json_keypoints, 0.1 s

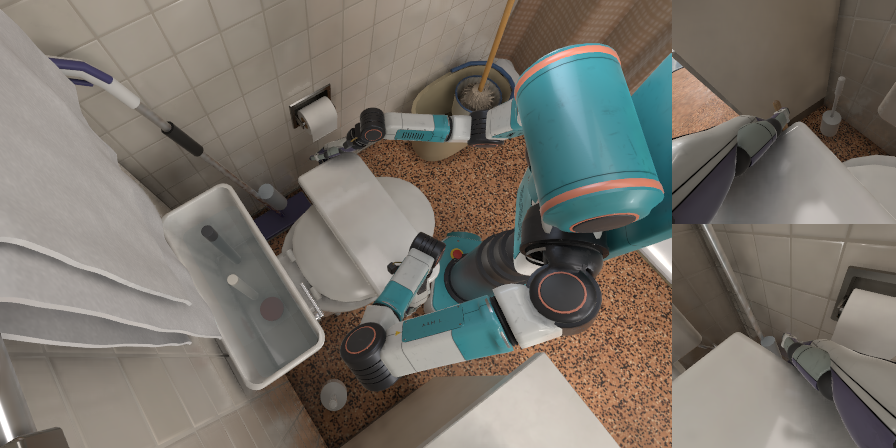R 550 -188 57, 4 62 -78, 84 -44 -31, 0, tips 54 100 78, 23 81 108, 4 66 109, -12 58 100, -30 54 90. L 293 154 53, 43 -2 -90, 54 -79 28, 0, tips 60 -98 79, 22 -74 107, 5 -63 107, -12 -59 102, -31 -61 93. Camera 426 351 1177, 6 -32 -95, -98 -20 0
{"right": {"points": [545.7, -262.6, 150.7, 542.0, -183.8, 59.7, 558.8, -192.6, 53.6], "thumb": [54.1, 100.3, 78.0], "index": [22.5, 81.2, 108.1], "middle": [4.1, 66.1, 109.1], "ring": [-12.3, 57.9, 100.4], "little": [-29.9, 53.7, 89.7]}, "left": {"points": [241.5, 156.3, 161.8, 298.0, 145.6, 56.0, 287.2, 161.5, 50.5], "thumb": [59.9, -97.6, 79.1], "index": [22.4, -73.9, 107.0], "middle": [4.6, -62.5, 106.7], "ring": [-11.5, -59.1, 101.8], "little": [-30.9, -61.3, 92.9]}}

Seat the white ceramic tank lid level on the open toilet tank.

{"right": {"points": [560.0, -248.4, 204.8, 557.0, -170.8, 112.8, 574.0, -179.6, 107.0], "thumb": [53.5, 100.5, 78.0], "index": [22.6, 76.0, 107.1], "middle": [4.5, 62.2, 106.5], "ring": [-12.1, 56.6, 99.1], "little": [-29.5, 52.4, 88.7]}, "left": {"points": [257.4, 166.1, 213.0, 312.5, 155.6, 106.4, 301.5, 171.5, 101.1], "thumb": [57.7, -99.0, 78.2], "index": [22.4, -69.7, 104.8], "middle": [4.7, -60.8, 105.4], "ring": [-11.4, -57.3, 100.5], "little": [-30.1, -58.2, 91.0]}}
